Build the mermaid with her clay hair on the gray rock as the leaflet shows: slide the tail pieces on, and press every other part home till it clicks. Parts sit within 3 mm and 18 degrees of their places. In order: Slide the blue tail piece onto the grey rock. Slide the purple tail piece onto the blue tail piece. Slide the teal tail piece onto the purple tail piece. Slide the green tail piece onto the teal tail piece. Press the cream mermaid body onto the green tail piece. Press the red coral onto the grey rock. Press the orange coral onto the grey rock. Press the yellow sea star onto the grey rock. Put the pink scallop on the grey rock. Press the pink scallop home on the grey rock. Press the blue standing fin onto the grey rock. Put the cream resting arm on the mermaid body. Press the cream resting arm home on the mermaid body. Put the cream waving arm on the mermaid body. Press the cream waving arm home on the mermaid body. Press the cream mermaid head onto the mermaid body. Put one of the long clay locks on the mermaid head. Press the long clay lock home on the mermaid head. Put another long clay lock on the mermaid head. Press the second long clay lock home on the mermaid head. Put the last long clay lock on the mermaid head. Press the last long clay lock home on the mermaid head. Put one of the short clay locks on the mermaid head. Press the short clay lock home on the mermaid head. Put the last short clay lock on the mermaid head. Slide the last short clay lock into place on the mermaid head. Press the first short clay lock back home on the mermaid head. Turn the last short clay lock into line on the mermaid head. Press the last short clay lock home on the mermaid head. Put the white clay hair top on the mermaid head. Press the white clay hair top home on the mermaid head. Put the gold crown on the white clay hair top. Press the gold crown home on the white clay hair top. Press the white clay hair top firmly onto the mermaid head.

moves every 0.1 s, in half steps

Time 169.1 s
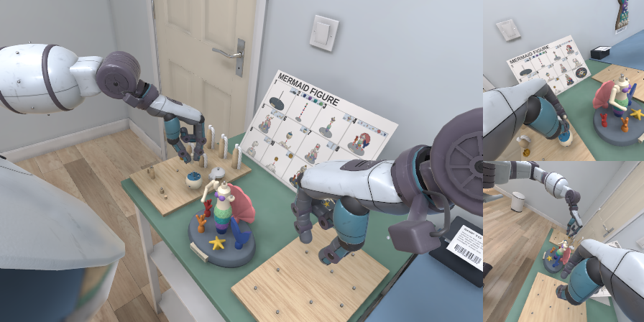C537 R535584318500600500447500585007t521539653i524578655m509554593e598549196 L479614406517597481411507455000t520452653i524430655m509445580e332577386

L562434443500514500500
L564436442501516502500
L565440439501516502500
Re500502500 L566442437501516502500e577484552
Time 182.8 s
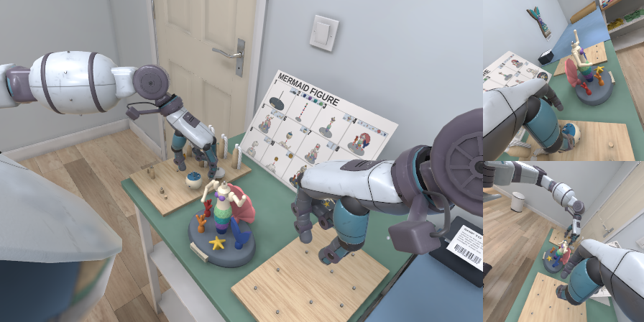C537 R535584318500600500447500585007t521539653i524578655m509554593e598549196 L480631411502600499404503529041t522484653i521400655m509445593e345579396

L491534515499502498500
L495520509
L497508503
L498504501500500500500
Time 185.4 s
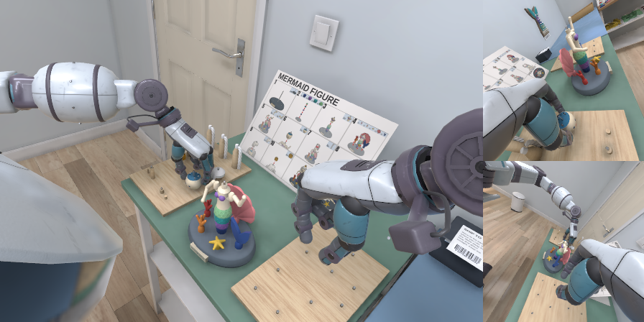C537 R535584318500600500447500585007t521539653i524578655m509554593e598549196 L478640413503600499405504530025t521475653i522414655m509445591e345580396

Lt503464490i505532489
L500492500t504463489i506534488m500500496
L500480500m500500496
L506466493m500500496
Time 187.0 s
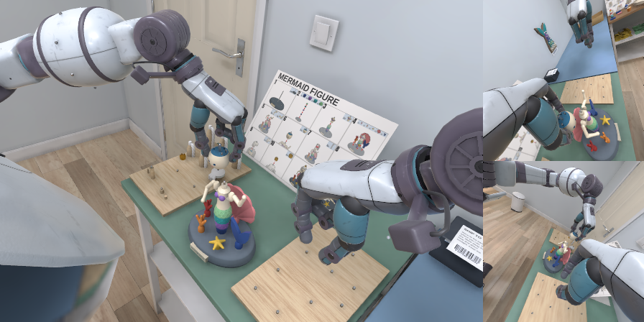C537 R535584318500600499447500585007t521539653i524578655m509554593e598549196 L498593380503600500403503523024t521473653i523414655m509445579e363571406

L522484436
L513496453
L505500472497500499500
L502502484
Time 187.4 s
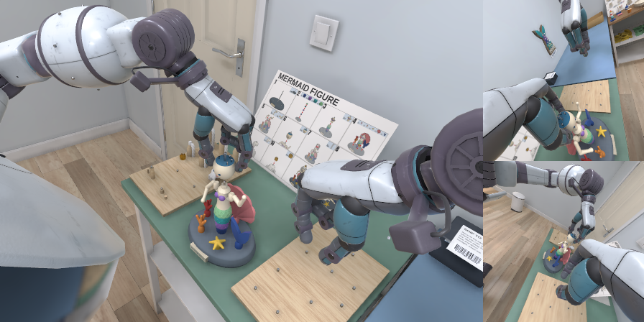C537 R535584318500600500447500585007t521539653i524578655m509554593e598549196 L501592372503600500403503522024t521473653i523414655m509445579e368569408

hold
L501500497
hold
L500500500
Lt505464489m500499500
hold
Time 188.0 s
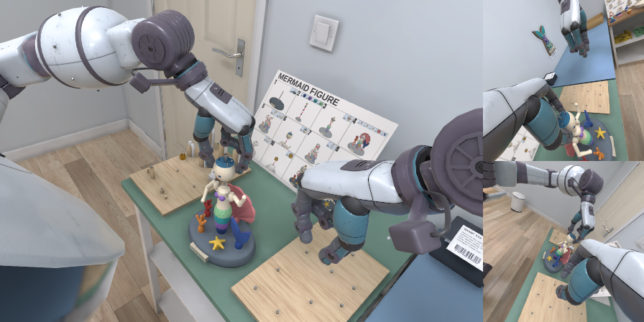C537 R535584318500600500447500585007t521539653i524578655m509554593e598549196 L501592371504600500403504522024t521473653i523414655m509445579e369569408

hold
L500502500500498500500
L502506504500496500500
L500510504500496500500
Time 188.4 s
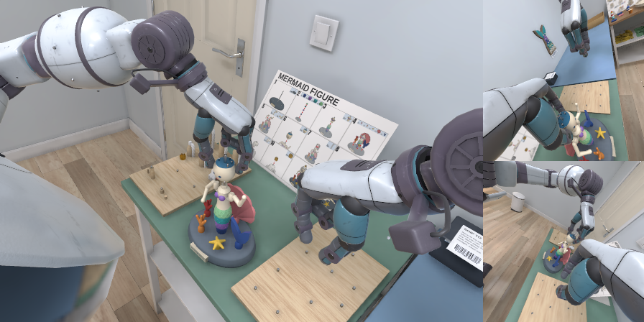C537 R535584318500600500447500585007t521539653i524578655m509554593e598549196 L501593371504600500402504521024t522473653i523414655m509444579e368569408

L500512504500496500500
L501512502
L500512500
L500512500
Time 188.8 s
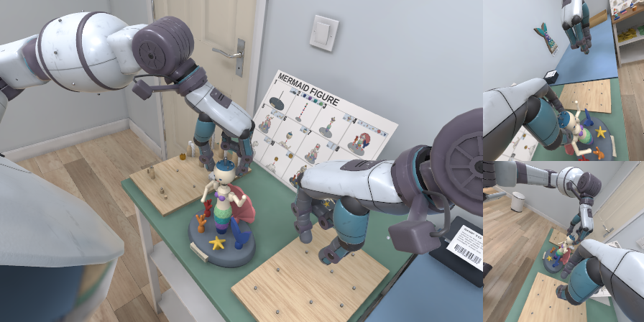C537 R535584318500600500447500585007t521539653i524578655m509554593e598549196 L501595372504600500402504519024t522473653i523414655m509444579e368570408

L500510500
L500512500
L500516500
L500518500
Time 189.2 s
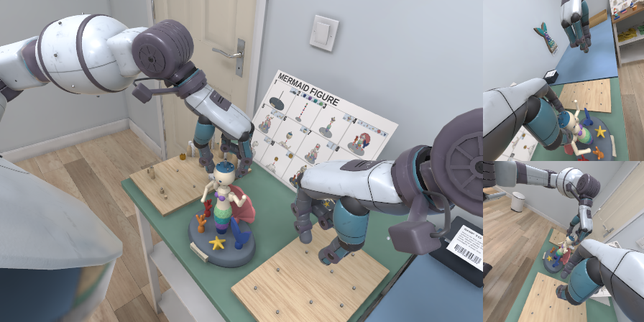C537 R535584318500600500447500585007t521539653i524578655m509554593e598549196 L501596372504600500402504519024t522473653i523414655m509444579e368571408

L500522500
L500524500
L501526502t503465489
L501500502500500500500
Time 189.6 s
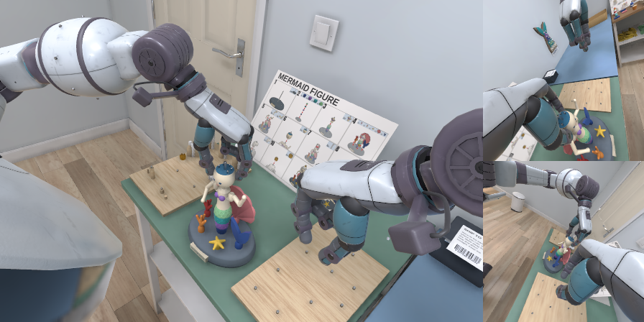C537 R535584318500600500447500585007t521539653i524578655m509554593e598549196 L501598372504600500402504519024t522473653i523414655m509444579e367571408

hold
hold
L500502500
hold
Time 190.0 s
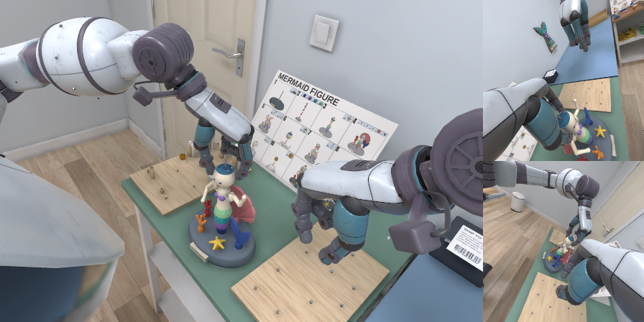C537 R535584318500600500447500585007t521539653i524578655m509554593e598549196 L501597372504600500402504519024t521473653i524414655m509444579e367571408

hold
Lt503469492i504529491
L500502500t501487498i501513498
Lt500501500i500499500
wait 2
Lt501500500i500500499
Lt500502500i500499500
Lt500505500i499494500m500501503
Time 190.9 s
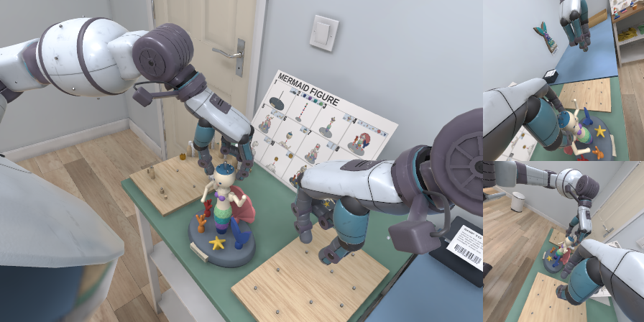C537 R535584318500600500447500585007t521539653i524578655m509554593e598549196 L501598372504600500402504519028t521476653i523411654m509444579e367571408

Lt500508500i498490500m500501507
Lt500506500i498492500m500500507
Lt500502500i499496500m500500508
Lm500500507
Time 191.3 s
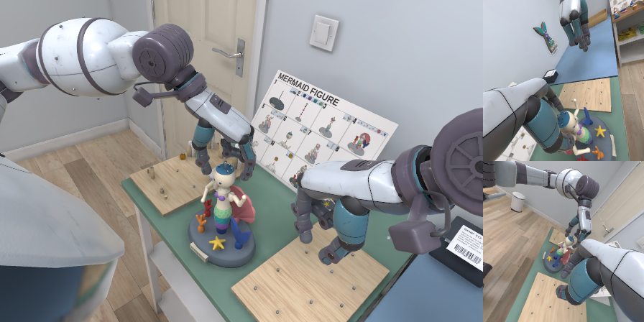C537 R535584318500600500447500585007t521539653i524578655m509554593e598549196 L501598372504600500402504519039t521483653i521402655m509445587e367571408

Li500501500m500501506
L500492504501502502500t500499500
L498482510500506500500
L497476529498516501500
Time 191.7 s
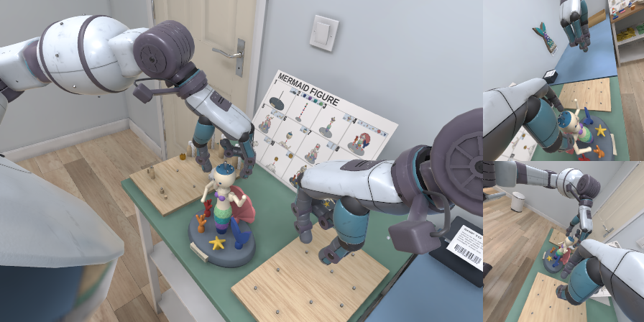C537 R535584318500600500447500585007t521539653i524578655m509554593e598549196 L501596373504600500402504521037t521482653i521403655m509446592e368571408

L496478552496526502500
L496484578494542502500
L498492592495554504500
L500500596495564504500e554504520
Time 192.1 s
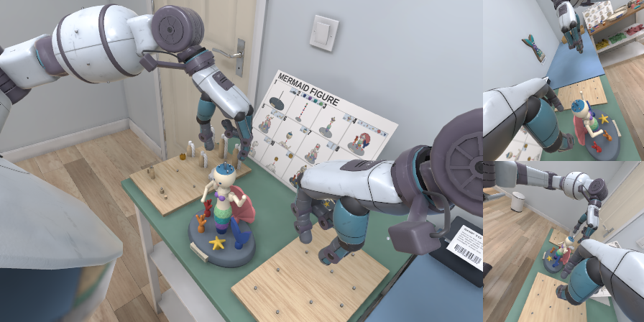C537 R535584318500600500447500585007t521539653i524578655m509554593e598549196 L500592387502600496412503547037t521481653i521403655m509446592e371573409

L504510590496568506500
L506518585497568508500
L505524578497568508500
L506528574498568510500
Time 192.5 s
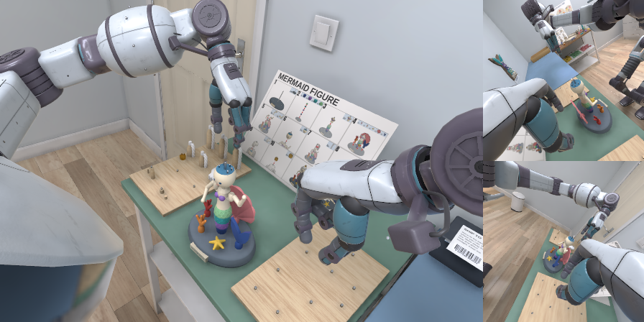C537 R535584318500600500447500585007t521539653i524578655m509554593e598549196 L500595404497600493444504583037t521481653i521403655m509446593e387575414

L506532569500568511500e608502519
L506536565502568510500e601498513
L507536562502568510500e602492508
L506534554504560509500e580472503
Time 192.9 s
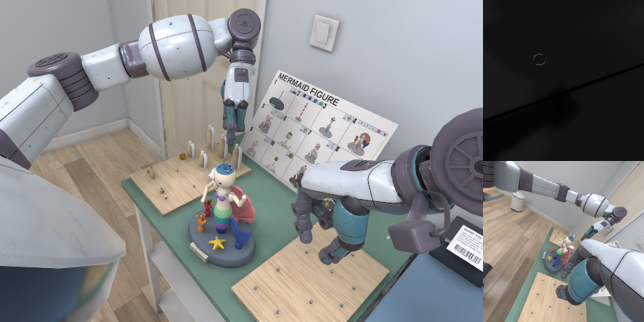C537 R535584318500600500447500585007t521539653i524578655m509554593e598549196 L501603418489599495489504599037t521481653i521403655m509446593e407576416

L506530543506550508500e560434498
Re500500500 L502528536506542508500e547410493
Re500502500 L503526538505542507500e549400488
L502534545505546507500e559400481
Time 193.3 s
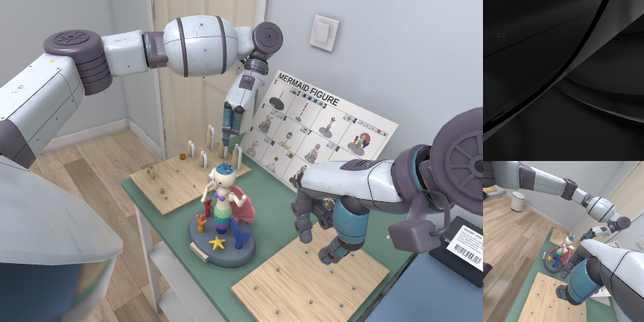C537 R535584318500600500447500585007t521539653i524578655m509554593e598549196 L501609427485599500522503598037t521481653i521403655m509446593e418560415

L501540552507550506500e567414480
L498544560507556506500e565436479
L495552565507558506500e557464482
L492548562509550505500e542488491
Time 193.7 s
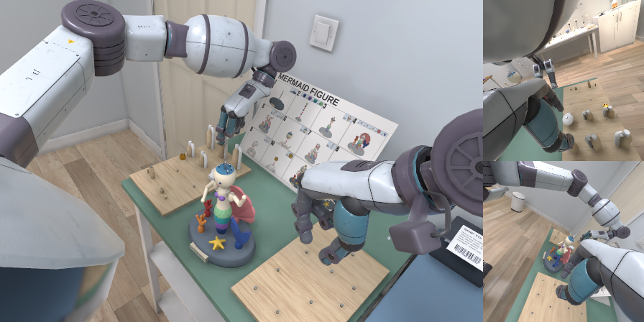C537 R535584318500600500447500585007t521539653i524578655m509554593e598549196 L501618440484598509557502582037t521481653i521403655m509446593e431548411

L492540553508538503500e527502497
L492526538505524502500e517504499
L494516522505514502500
L498508510
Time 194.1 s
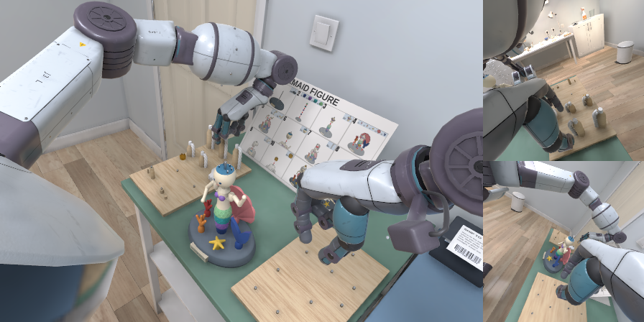C537 R535584318500600500447500585007t521539653i524578655m509554593e598549196 L499624448484598514571502570037t521481653i521403655m509446593e434549411

L500502504
hold
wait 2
Lt500498500i500503500
L498502501t500494500i500506500
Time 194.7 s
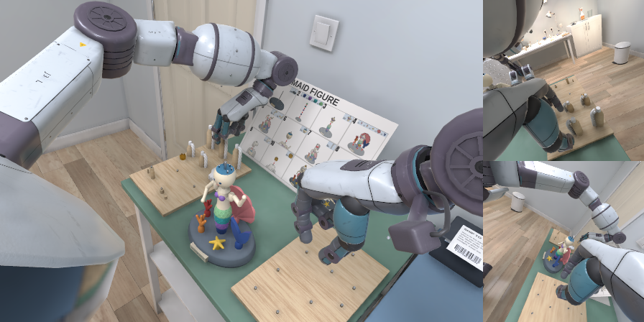C537 R535584318500600500447500585007t521539653i524578655m509554593e598549196 L499625449484598515572501569036t521481653i521404655m509446593e435549411

Lt500491500i501509500
L497502503t500489500i501511500
Lt500490500i501511500
L499502503t500491500i500505500
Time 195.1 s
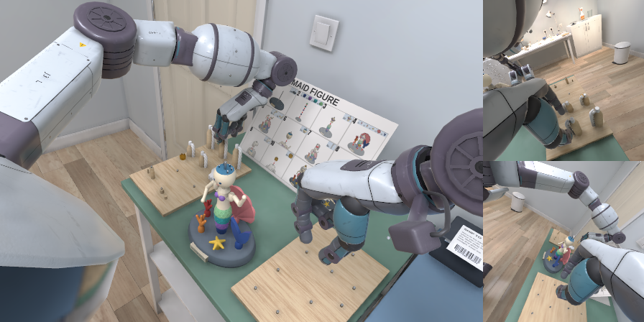C537 R535584318500600500447500585007t521539653i524578655m509554593e598549196 L499625449484598515572501569019t521470653i523415655m509446593e434549411

L498504501t500498500i501504500
Lt500497500i500502500
L500504500i500504499
L500504500t501488497i502513497m500500497
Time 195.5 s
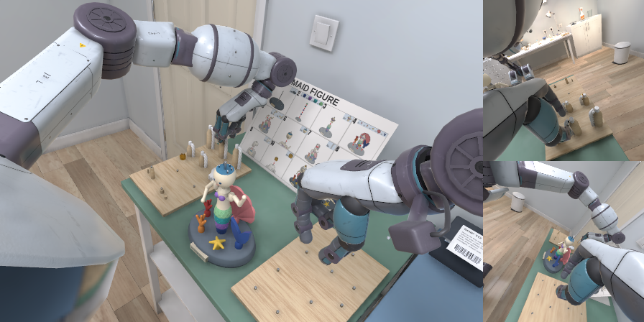C537 R535584318500600500447500585007t521539653i524578655m509554593e598549196 L499626449484598515572501569013t521466653i523420655m509446593e434549411

L500506500t500499500i500500501m499500500
L500504500t500495499i500504499m500500499
L500506500t499505501i499493501m500500502
L500506500
